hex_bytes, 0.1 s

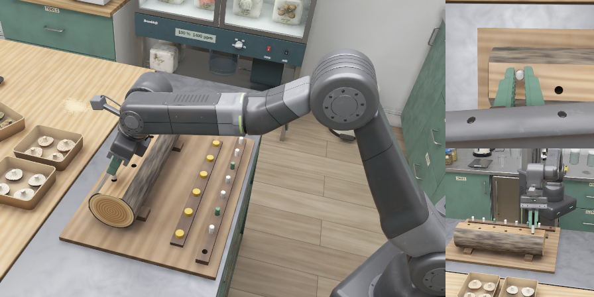R -188 666 713, -39 92 5, 12 0 99, 11. Camera 838, 6 64 77, 100 -9 0

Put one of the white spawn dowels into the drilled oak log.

7DD7FE846800800800FFF
